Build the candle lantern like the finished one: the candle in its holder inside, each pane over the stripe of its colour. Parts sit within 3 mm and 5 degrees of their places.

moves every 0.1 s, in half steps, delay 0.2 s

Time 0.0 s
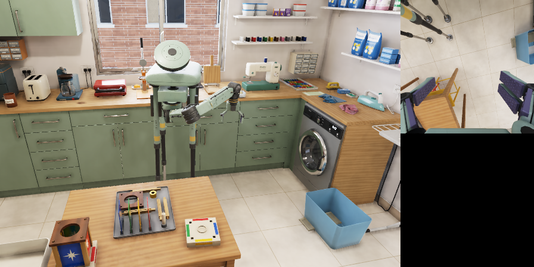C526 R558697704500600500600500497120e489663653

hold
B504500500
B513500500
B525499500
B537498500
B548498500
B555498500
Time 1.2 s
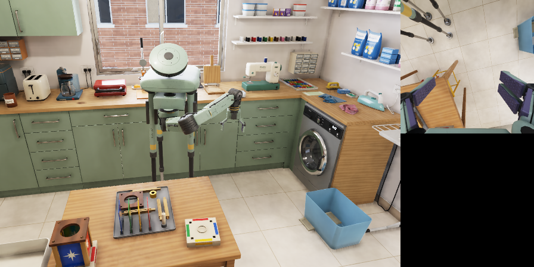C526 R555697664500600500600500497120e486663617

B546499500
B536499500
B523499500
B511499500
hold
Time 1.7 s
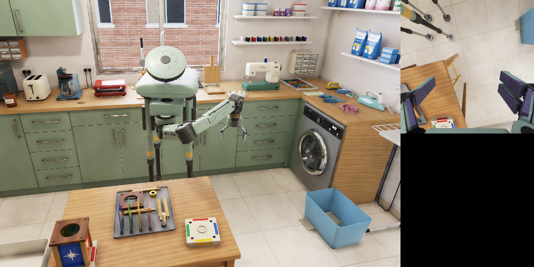C526 R553697639500600500600500497120e484663589

hold
hold
hold
hold
hold
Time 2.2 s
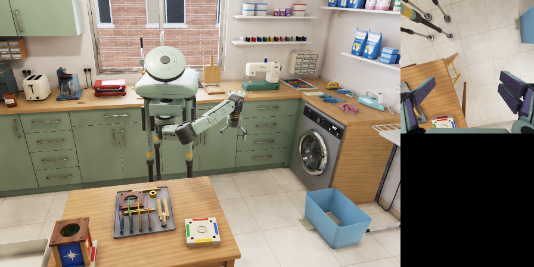C526 R553697638500600500600500497120e484663587

R487502494500500500460
R472506486500500500460
R452510476500500500460
R432514468500500500460e422500473
R417518460500500500460e398490475
R407518457500500500460e391506474
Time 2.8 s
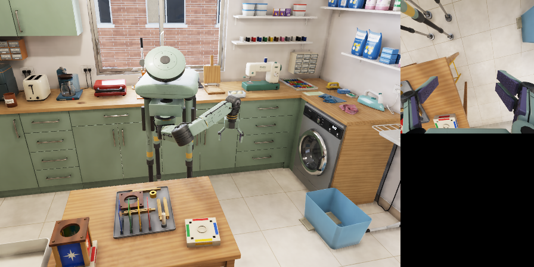C526 R547698635500600500600500497108e478665583

R409518455501500501463e394520477
R407520454e382506490
R404520454e377508499
R404518454e376510509
R404520454e369506522
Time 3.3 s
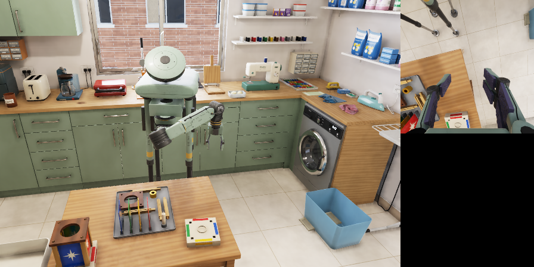C526 R523703623501600500600499497063e448666577

R404520454e366498538
R406518455e373508545
R409518455e380506556
R409520455e383502570
R404520454e388510576
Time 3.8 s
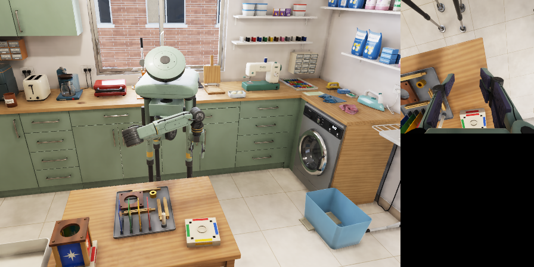C526 R496709610501600500600499497054e411669585

R407518454e402514579
R407518454e411508587
R407520454e420500595
R407520454e434508588
R406518455e445504588
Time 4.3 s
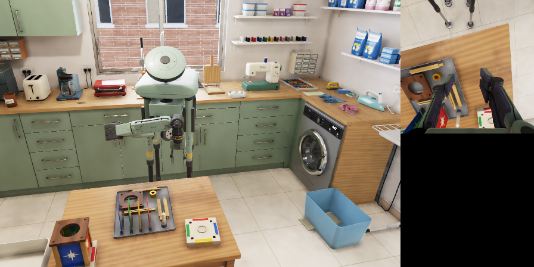C526 R473713599501600501600499497054e382672607

R406518455e453508582
R414516458e465516563
R426516463e477500555
R446512473e488486543
R465506482
